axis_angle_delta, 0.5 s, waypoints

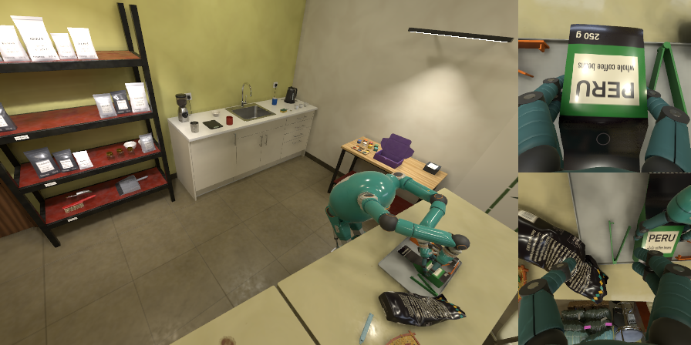R 552 -348 188, 0 0 -100, 7 100 0, 83, tips 0 -51 145, 12 49 146, -12 49 146. L 563 -201 46, 61 -9 -79, -11 -99 3, 93, tips 0 55 146, 12 -55 147, -12 -55 147. Base. Camera 403 -1550 1227, -59 55 -59, 63 77 8

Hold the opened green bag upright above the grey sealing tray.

right position: 1.4 0.4 -0.8; rotation: -0.05 -0.09 -0.99 3.1; gripper: 8.3; index: 0.0 0.1 0.0; middle: 0.0 0.1 0.0
left position: 0.0 0.0 0.2; gripper: 7.3; thumb: 0.0 -1.4 0.0; index: 0.0 1.3 0.0; middle: 0.0 1.4 0.0
base: 0.0 0.0 0.0
